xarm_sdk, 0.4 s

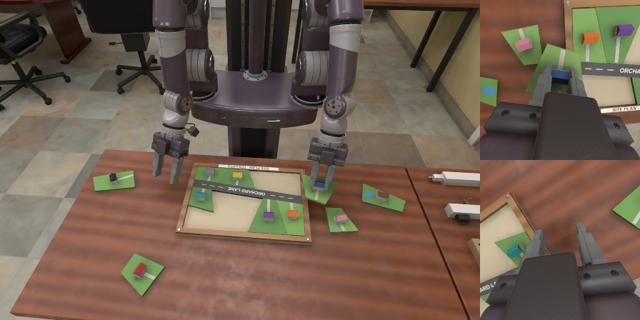R 370 -242 84, 48 -19 -86, -38 -93 0, 52. L 377 202 98, 37 -8 -92, -23 -97 -1, 28. Base. Camera 897 24 725, -69 -6 -73, -8 100 -1
right.set_servo_cartesian([370.1, -242.4, 84.5, -179.8, -31.1, -22.4])
right.set_gripper_position(470)
left.set_servo_cartesian([377.4, 201.9, 98.2, -179.3, -22.4, -13.8])
left.set_gripper_position(252)
base.move(0.0, 0.0, 0.0)

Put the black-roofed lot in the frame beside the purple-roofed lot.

right.set_servo_cartesian([351.7, -320.5, 83.7, -180.0, -30.0, -39.3])
left.set_servo_cartesian([333.2, 109.2, 97.1, -179.5, -21.0, -5.5])
left.set_gripper_position(163)
base.move(-0.1, 0.1, 0.0)
